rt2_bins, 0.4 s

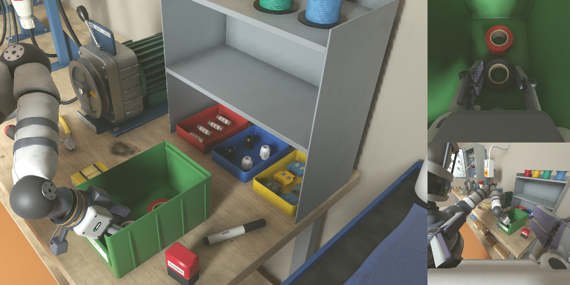R 288 -82 359, -8 99 -7, 99 9 5, 120. L 363 308 32, 44 44 -78, 71 -71 0, 61. Camera 559 -236 677, -4 79 -62, 100 5 0

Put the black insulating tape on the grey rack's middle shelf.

0 128 128 128 128 128 128 0 130 129 140 128 128 128 153
